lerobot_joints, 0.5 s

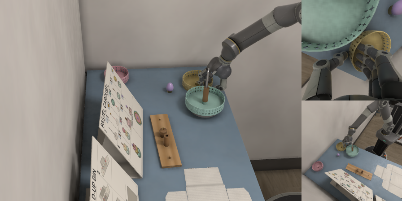R joints 23 30 2 107 -9 27 -5, 635 -225 33, 32 -12 -94, 87 -35 34, 24, tips 0 -24 176, 30 22 178, 0 23 178, -30 22 178. Torso joints 693. Base. Camera 351 1480 1245, 26 -75 -61, -94 -34 1
{"j1.pos": 22.8, "j2.pos": 29.8, "j3.pos": 1.6, "j4.pos": 107.3, "j5.pos": -8.5, "j6.pos": 26.5, "j7.pos": -5.0, "grip.pos": 16, "thumb_x.pos": 0.0, "thumb_y.pos": -24.3, "thumb_z.pos": 175.7, "index_x.pos": 30.3, "index_y.pos": 22.4, "index_z.pos": 178.2, "middle_x.pos": 0.0, "middle_y.pos": 22.7, "middle_z.pos": 177.6, "ring_x.pos": -30.3, "ring_y.pos": 22.4, "ring_z.pos": 178.3, "t1.pos": 693.2, "forward.pos": 0.0, "left.pos": 0.0, "turn_left.pos": 0.0}

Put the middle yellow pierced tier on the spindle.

{"j1.pos": 22.8, "j2.pos": 29.7, "j3.pos": 1.6, "j4.pos": 107.5, "j5.pos": -8.5, "j6.pos": 26.3, "j7.pos": -4.9, "grip.pos": 10, "thumb_x.pos": 0.0, "thumb_y.pos": -19.3, "thumb_z.pos": 175.7, "index_x.pos": 30.3, "index_y.pos": 17.3, "index_z.pos": 178.2, "middle_x.pos": 0.0, "middle_y.pos": 18.7, "middle_z.pos": 177.6, "ring_x.pos": -30.3, "ring_y.pos": 15.9, "ring_z.pos": 178.3, "t1.pos": 693.2, "forward.pos": 0.0, "left.pos": 0.0, "turn_left.pos": 0.0}
